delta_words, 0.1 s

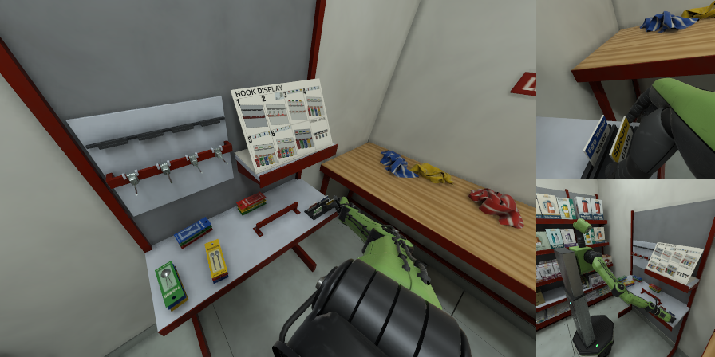R 331 695 671, -42 68 60, 82 -1 57, 40, tips 15 9 124, 15 86 126, 6 43 74, -10 40 66. Base. Head -44 38. Camera 733, 0 62 79, 100 0 0

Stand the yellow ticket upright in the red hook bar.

R right 0 tipaway 0 close 5t500504500i500497500m500500500r500500500 E500500
